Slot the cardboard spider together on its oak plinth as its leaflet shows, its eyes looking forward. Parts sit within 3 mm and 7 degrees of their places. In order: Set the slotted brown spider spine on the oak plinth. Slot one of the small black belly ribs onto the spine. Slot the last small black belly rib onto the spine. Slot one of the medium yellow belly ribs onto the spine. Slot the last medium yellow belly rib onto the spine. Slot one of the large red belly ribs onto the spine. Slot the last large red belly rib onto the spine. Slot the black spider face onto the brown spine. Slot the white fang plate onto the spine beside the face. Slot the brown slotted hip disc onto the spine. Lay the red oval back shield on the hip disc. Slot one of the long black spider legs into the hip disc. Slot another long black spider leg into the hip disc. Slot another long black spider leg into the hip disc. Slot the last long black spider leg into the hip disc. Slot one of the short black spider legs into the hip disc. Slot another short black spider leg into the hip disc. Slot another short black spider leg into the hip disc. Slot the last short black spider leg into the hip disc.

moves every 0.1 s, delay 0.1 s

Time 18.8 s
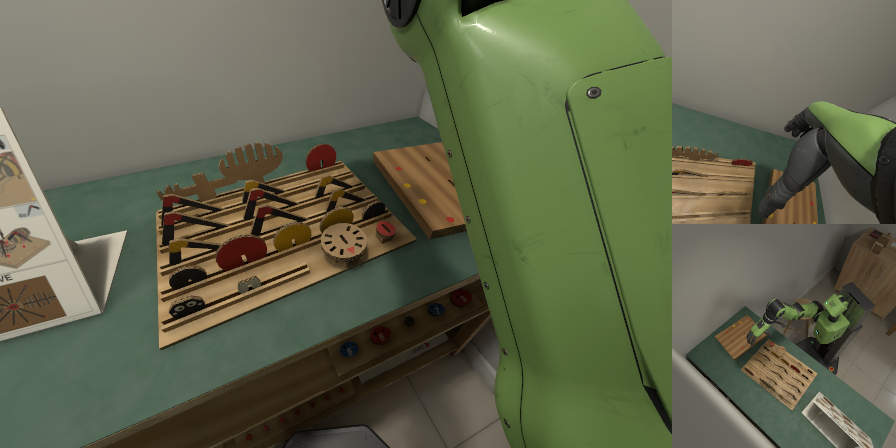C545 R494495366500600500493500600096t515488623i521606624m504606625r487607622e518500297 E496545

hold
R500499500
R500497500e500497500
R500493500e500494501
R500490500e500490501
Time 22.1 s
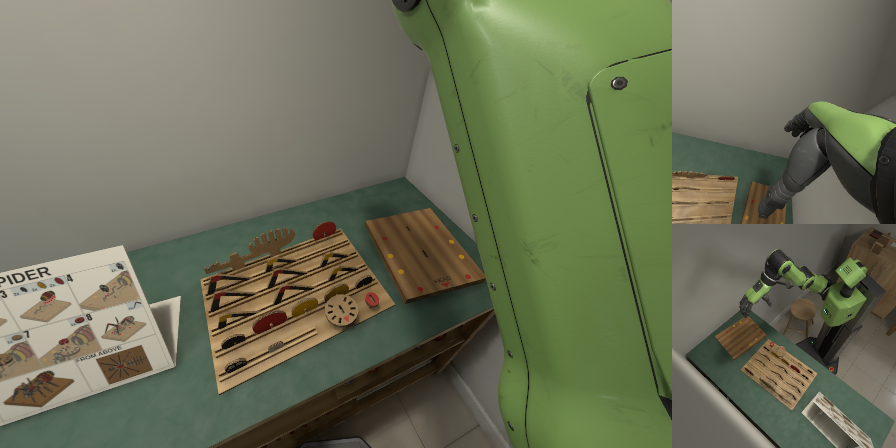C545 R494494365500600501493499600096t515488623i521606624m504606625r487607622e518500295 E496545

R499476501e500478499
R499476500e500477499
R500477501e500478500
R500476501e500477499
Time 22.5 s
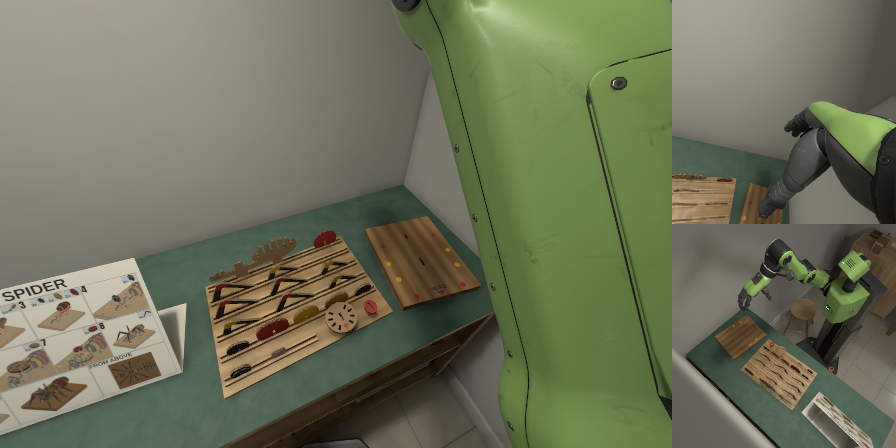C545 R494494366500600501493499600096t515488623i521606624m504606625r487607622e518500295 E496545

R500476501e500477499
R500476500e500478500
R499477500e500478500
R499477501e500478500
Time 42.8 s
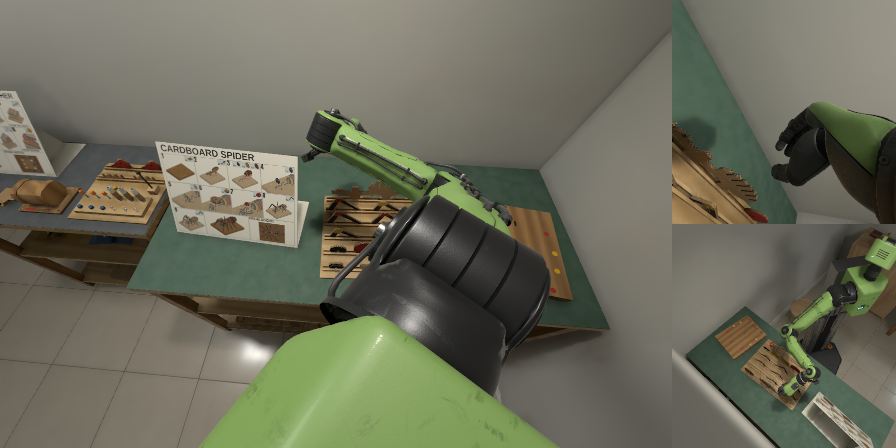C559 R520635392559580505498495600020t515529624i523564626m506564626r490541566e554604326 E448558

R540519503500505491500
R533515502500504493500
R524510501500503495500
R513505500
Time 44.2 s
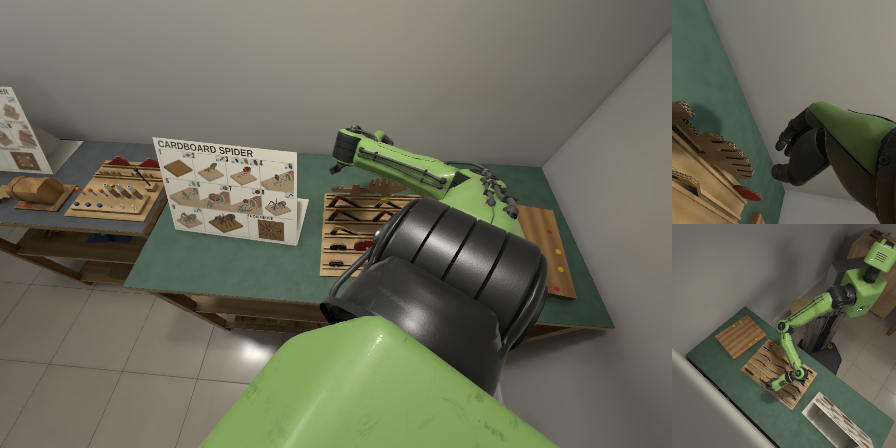C558 R539643393569572500504496600020t515529624i523564626m506564626r490541566e564599324 E448558

R500512500e500513501
hold
hold
hold
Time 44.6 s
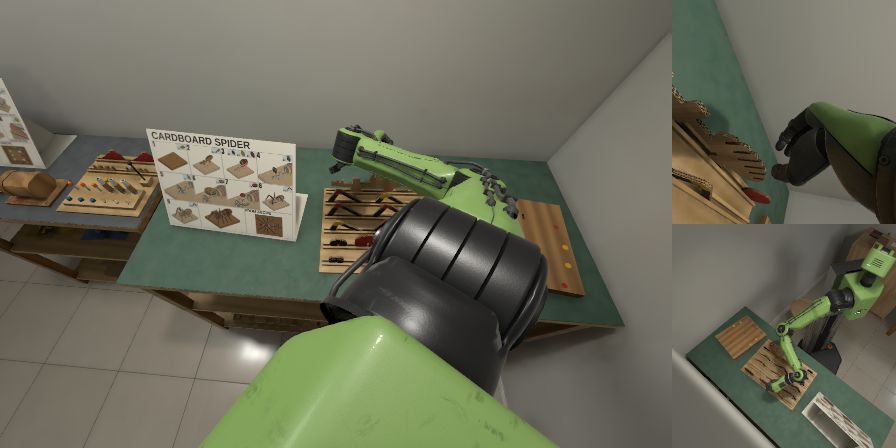C559 R539643393570572500504496600020t515529624i523564626m506564626r490541566e563599324 E448558

hold
R500511500499500502500
R499521500498499503500
R499524500498499504500
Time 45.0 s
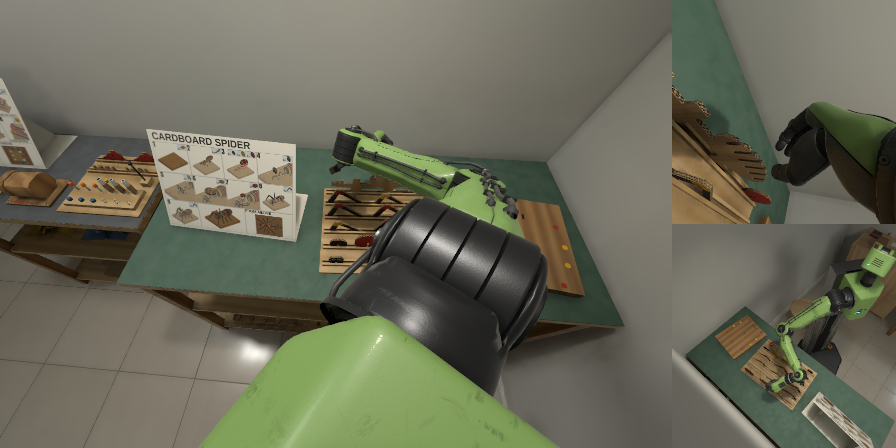C559 R539645393569573500504496600020t515529624i523564626m506564626r490541566e563600324 E448558

R500522500498499503500
R500518500498499503500
R500513500
R499507500
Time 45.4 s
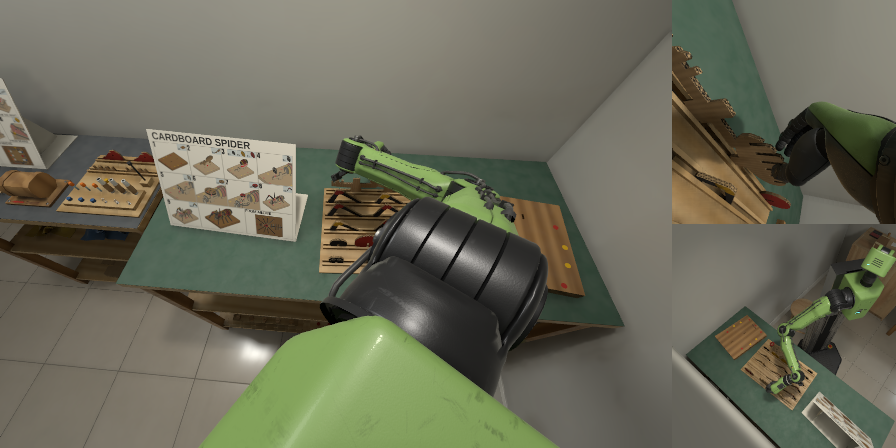C559 R539654393565576498503500600020t515529624i523564626m506564626r490541566e562603322 E448558

hold
R499500500500500500500
R500500500
Rt500505500i500495500m500495500
Rt500506500i500494500
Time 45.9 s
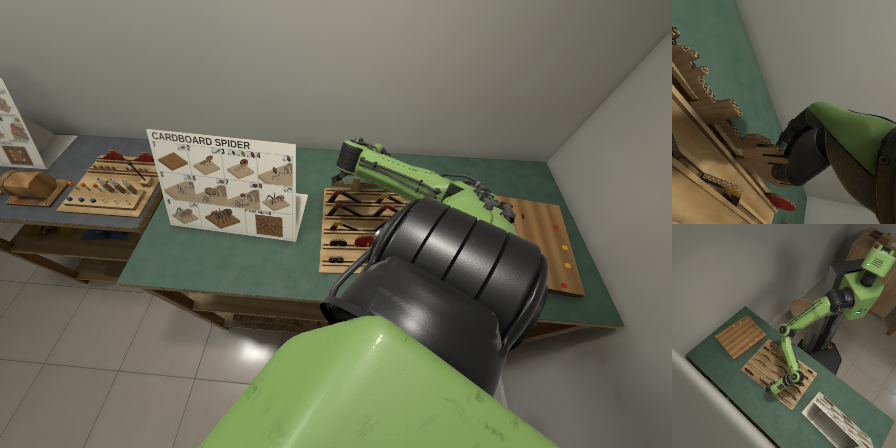C559 R539656393564576498503501600020t515529624i523564626m506564626r490541566e562604321 E448558

Ri500494500m500494500
Rt500505500i500494500m500494500
Rt500505500i500494500m500494500
Rt500505500i500493500m500494500
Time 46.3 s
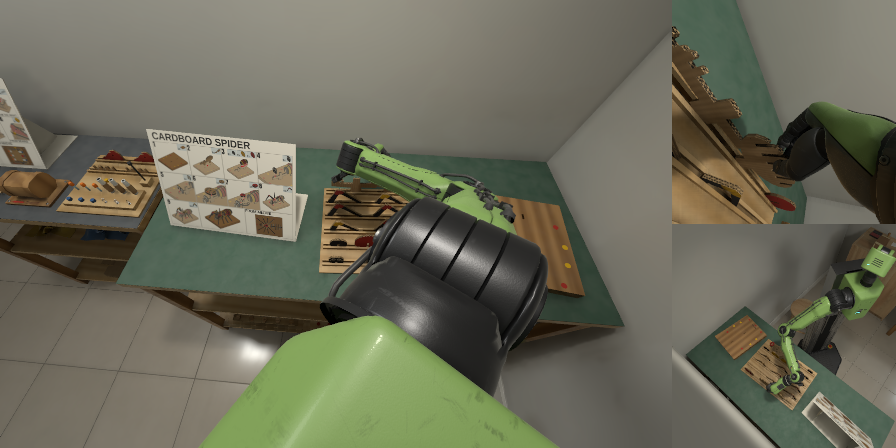C559 R539656393564576498503500600005t515536625i524556626m506556626r490541566e562604321 E448558

Rt500502499i500498499m500499499
Rt500507497i499497498m500498498r500500498
Rt501512495i499496497m500496497r500500497
Rt501512496i499494498
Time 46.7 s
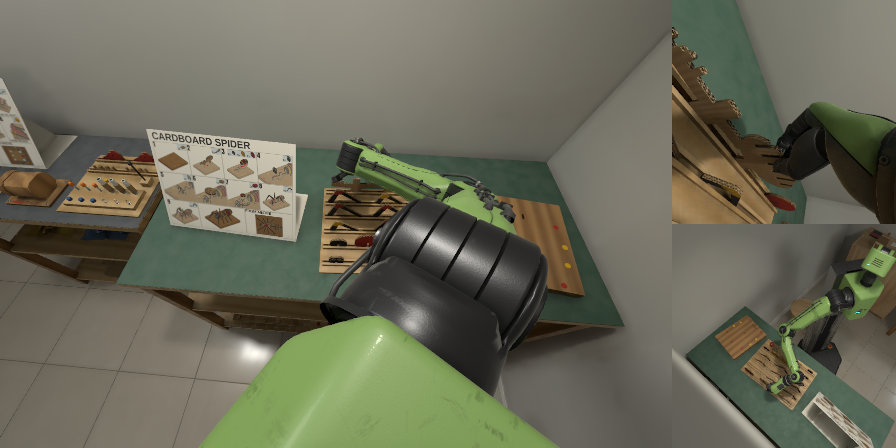C559 R539656393564576498503500600003t515537624i524555626m506555625r490541565e562604321 E448558

Rm499495498r500500497
Ri498493498r500500497
hold
Rr500500497
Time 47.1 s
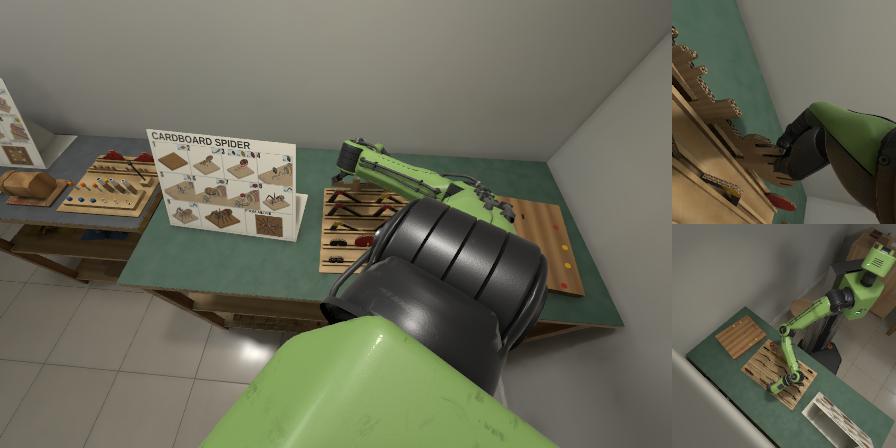C559 R539656393564576498503500600002t515538624i524554626m506554625r490541561e562604321 E448558

R500495499e500495500
R500488499e500489500
R500484500r500501497e500485500
R500488500e500488500
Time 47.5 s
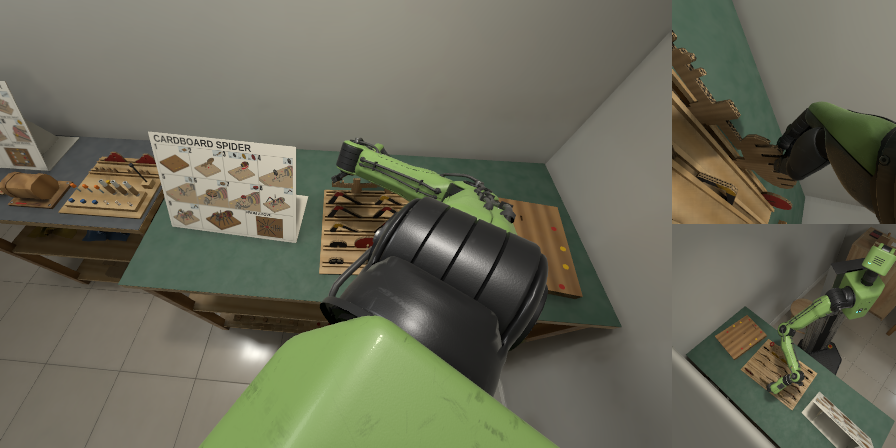C559 R539656393564576498503500600002t515538624i524554626m506554625r490541559e562605321 E448558

Re500494500
Rr500501499
hold
hold
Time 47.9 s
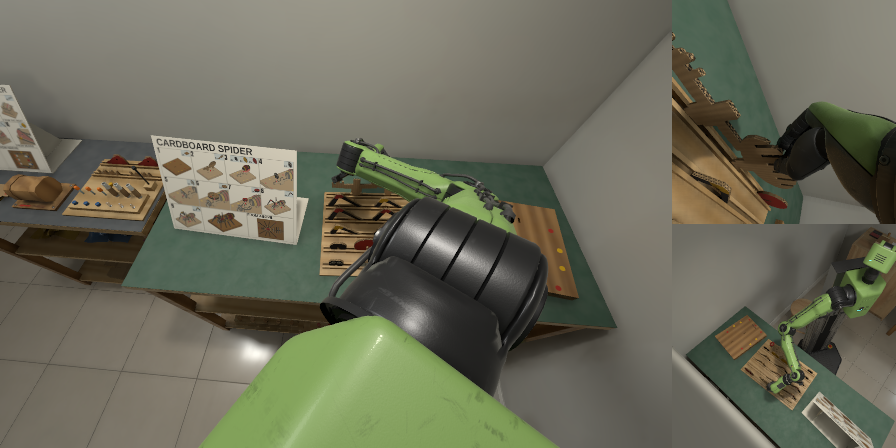C559 R539656393564576498503500600001t515538624i524554626m506554625r490542556e562604321 E448558

R499499499
R498498501500499500500
R494496505500494500500
R489493509501488500500
R485491511501484500500
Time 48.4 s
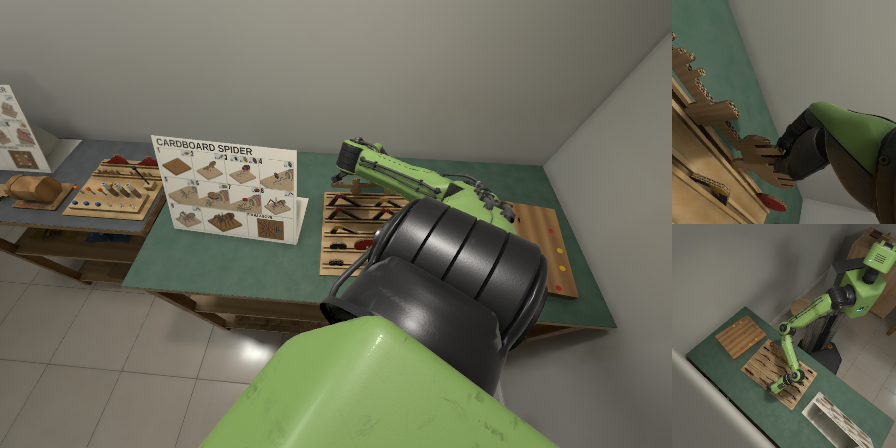C559 R538655394564576500499500600001t515538624i524554626m506554625r490542556e562604321 E448558

R483491512501483499500
R482491513502482499500
R482491513502482499500
R483492512503482499500
